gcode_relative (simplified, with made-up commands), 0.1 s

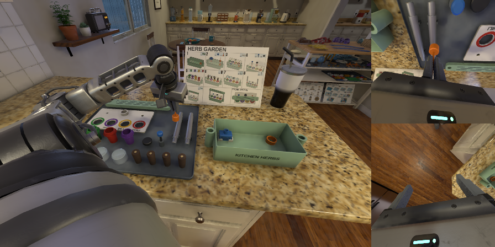R 380 -320 340, 0 0 -100, 0 100 0, 110. L 392 426 125, 30 15 -94, -42 91 1, 5. Base. Head 46 40. Camera 99 61 438, 53 55 -64, 72 -69 0

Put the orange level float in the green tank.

T2 G91 G1 X9.8 Y-12.8 Z4.4 A-0.3 B0.4 C0.3 S0.0
